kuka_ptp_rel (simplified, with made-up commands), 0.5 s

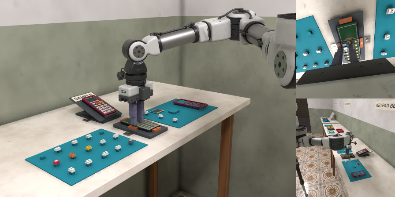R joints 49 101 -97 112 98 -80 62, 695 51 37, 0 0 -100, 0 -100 0, 20. Torso joints 598. Base. Camera 75 740 386, 61 -74 -29, -77 -64 -1

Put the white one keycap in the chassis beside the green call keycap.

PTP_REL {A1 -6.12, A2 2.00, A3 1.71, A4 -1.85, A5 2.83, A6 -1.18, A7 4.20}
